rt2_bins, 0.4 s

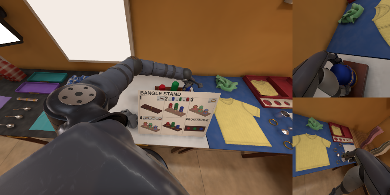R 504 -346 1182, 0 0 -100, 100 0 0, 96, tips 15 -12 123, 21 106 124, 4 106 125, -13 107 122, -28 104 102. L 679 178 846, 0 0 -100, -100 6 0, 55, tips 15 -11 124, 24 -80 125, 6 -80 125, -10 -43 55, -22 -42 51. Base. Head 45 55. Camera 101 51 1434, 41 40 -82, 71 -71 0

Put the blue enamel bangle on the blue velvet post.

0 128 128 128 128 128 128 0 128 128 128 128 128 128 128 128 128 128 128 128 128 128 128 128 128 128 128 128 128 82 129 138 128 128 119 128 128 120 128 128 129 129 128 128 128 128 128 128 128 128
